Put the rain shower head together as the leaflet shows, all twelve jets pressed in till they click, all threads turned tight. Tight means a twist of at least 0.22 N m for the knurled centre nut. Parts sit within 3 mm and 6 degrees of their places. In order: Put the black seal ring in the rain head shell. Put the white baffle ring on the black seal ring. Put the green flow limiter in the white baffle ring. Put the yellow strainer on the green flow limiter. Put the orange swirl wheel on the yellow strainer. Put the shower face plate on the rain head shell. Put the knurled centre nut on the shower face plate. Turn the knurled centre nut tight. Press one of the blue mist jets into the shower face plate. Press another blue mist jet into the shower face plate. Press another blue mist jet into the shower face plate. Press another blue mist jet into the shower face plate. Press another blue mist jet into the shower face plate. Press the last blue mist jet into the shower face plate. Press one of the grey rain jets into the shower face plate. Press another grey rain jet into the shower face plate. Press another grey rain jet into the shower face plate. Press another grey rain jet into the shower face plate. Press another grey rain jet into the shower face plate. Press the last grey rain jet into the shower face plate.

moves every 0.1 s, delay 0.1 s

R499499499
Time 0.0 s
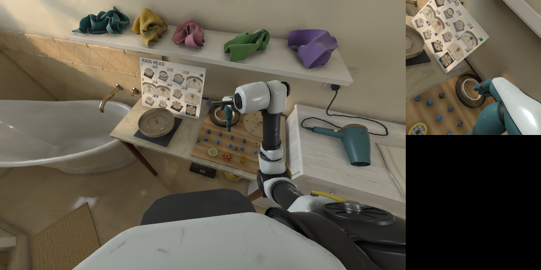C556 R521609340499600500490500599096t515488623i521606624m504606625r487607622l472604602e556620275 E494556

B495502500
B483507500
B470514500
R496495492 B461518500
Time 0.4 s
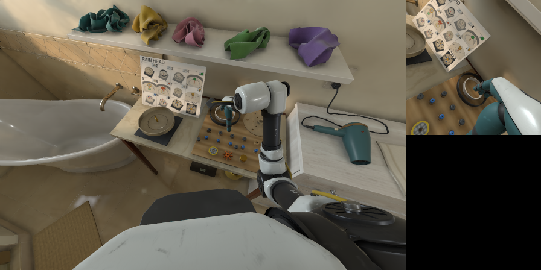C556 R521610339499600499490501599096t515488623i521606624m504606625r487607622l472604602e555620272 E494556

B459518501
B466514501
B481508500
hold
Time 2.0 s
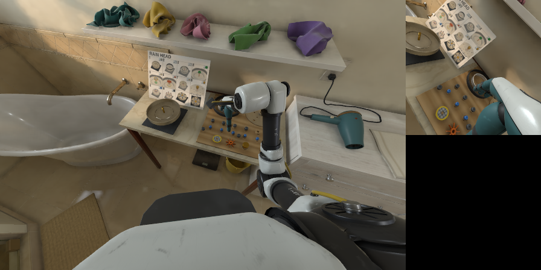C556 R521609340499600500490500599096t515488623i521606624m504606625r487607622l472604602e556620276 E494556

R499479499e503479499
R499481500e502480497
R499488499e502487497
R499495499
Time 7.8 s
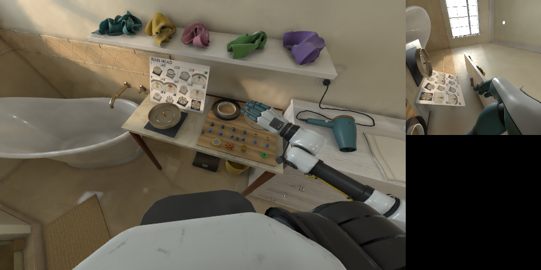C556 R552614344480559578420444522096t515488623i521606624m504606625r487607622l472604602e615583232 E494556

R508528499477512501500
R507526497479510500500
R507524495481509499500
R505522493482509499500
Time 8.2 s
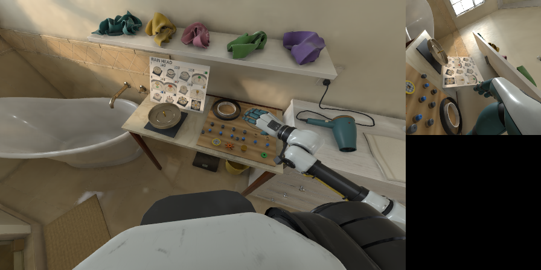C556 R557626342490580559426454549096t515488623i521606624m504606625r487607622l472604602e613587231 E494556

R504520492482508499500
R503518490483507499500
R502516489484506499500
R502515489485506500500
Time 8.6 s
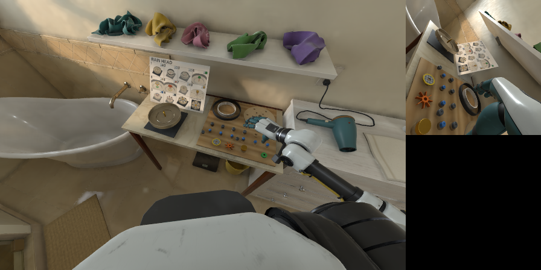C556 R559635337496592539432469567096t515488623i521606624m504606625r487607622l472604602e611591231 E494556

R501513489486505500500
R500511488487505499500
R500510488488504499500
R499509489489503499500
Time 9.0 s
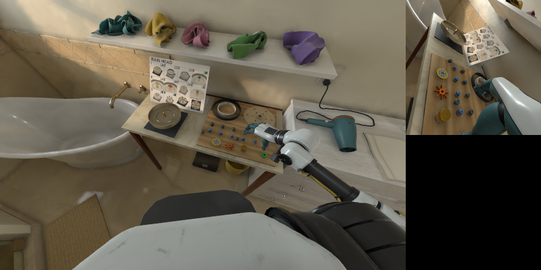C556 R560641331498598521437482576096t515488623i521606624m504606625r487607622l472604602e609594231 E494556

R499508489490503499500
R499506490491503499500
R499505491492502499500
R498503493493502500500
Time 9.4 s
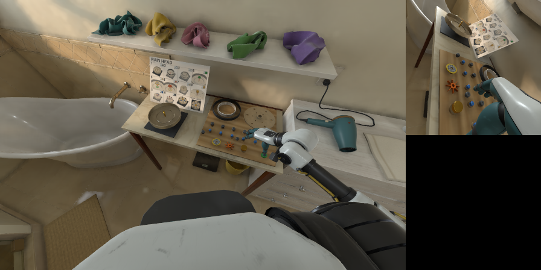C556 R560644326500600508440493580096t515488623i521606624m504606625r487607622l472604602e608596231 E494556

R498503494494502500500
R499502495495501499500
R499501496
R498500498498500500500
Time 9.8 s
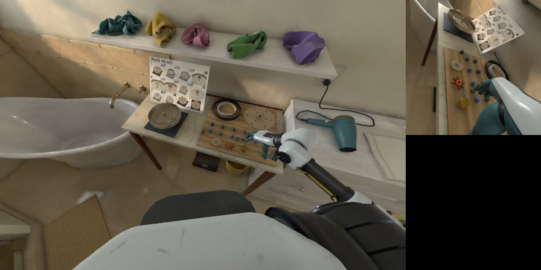C556 R560645323500600501441499581096t515488623i521606624m504606625r487607622l472604602e608596231 E494556

R498500499
hold
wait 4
R498498501
R497498501
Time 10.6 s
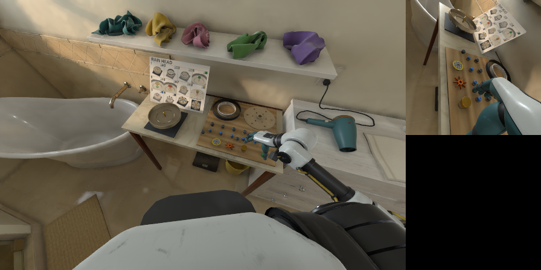C556 R560646323500600500442500581096t515488623i521606624m504606625r487607622l472604602e608596231 E494556

hold
R498499501
hold
hold
B502499500
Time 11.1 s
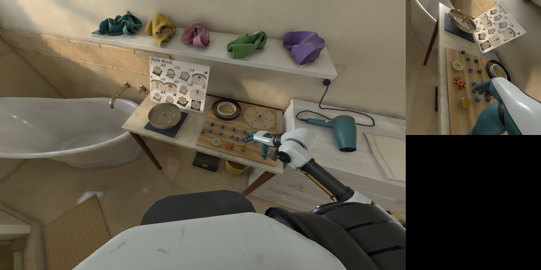C556 R560645323500600500442500581096t515488623i521606624m504606625r487607622l472604602e607597231 E494556

B510496500
B522491500
B532486500
B536484501
